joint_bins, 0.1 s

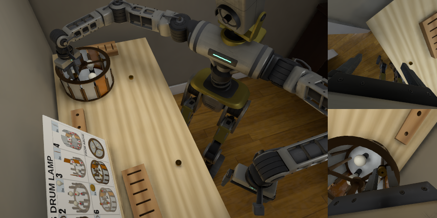R joints 73 84 -76 73 -91 87 73, 374 -596 162, 0 0 -100, 100 8 0, 24. L joints 122 51 -124 97 -71 80 -134, 460 280 242, 0 0 -100, 13 -99 0, 110. Torso joints 462. Base. Camera 785 169 969, -50 -30 -81, -56 83 4

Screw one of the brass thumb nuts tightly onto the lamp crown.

127 128 130 128 128 128 168 0 128 128 128 128 128 128 128 255 128 128 128 128
